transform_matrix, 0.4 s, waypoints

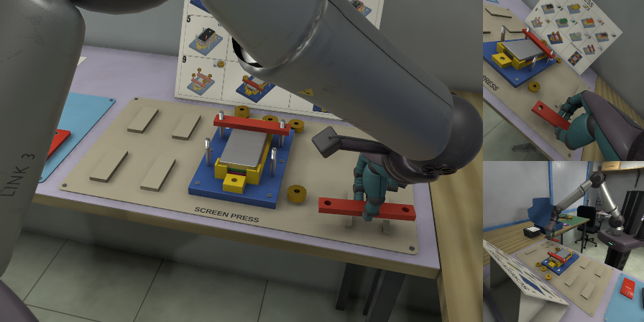R 576 -135 52, 0 0 -100, 79 62 0, 18, tips 15 32 123, 23 65 125, 6 65 125, -10 42 56, -22 41 51. Camera 105 -317 503, 58 53 -62, 68 -73 2
matrix: -0.619 0.785 0.000 0.576 0.785 0.619 0.000 -0.135 -0.001 0.000 -1.000 0.052; gripper: 0.018; thumb: 0.015 0.032 0.123; index: 0.023 0.065 0.125; middle: 0.006 0.065 0.125; ring: -0.010 0.042 0.056; little: -0.022 0.041 0.051

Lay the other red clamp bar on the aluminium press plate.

matrix: -0.616 0.788 -0.001 0.575 0.788 0.616 0.000 -0.128 0.000 0.000 -1.000 0.080; gripper: 0.004; thumb: 0.017 0.050 0.117; index: 0.022 0.055 0.122; middle: 0.005 0.056 0.121; ring: -0.010 0.042 0.057; little: -0.021 0.041 0.051
